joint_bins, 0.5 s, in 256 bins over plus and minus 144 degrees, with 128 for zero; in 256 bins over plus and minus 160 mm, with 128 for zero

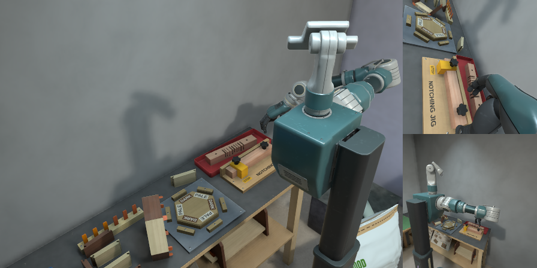R joints 37 88 -62 111 103 -35 -39, 423 -322 193, 1 -1 -100, 67 74 0, 70, tips 15 4 124, 23 89 125, 6 90 125, -10 40 64, -21 39 58. Torso joints 812. Base. Camera -411 814 1186, 62 -52 -59, -67 -74 -5

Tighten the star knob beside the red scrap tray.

128 130 128 130 130 127 126 187 128 128 128 128 128 128 128 128 128 128 128 128 128 129 129 128 128 128 128
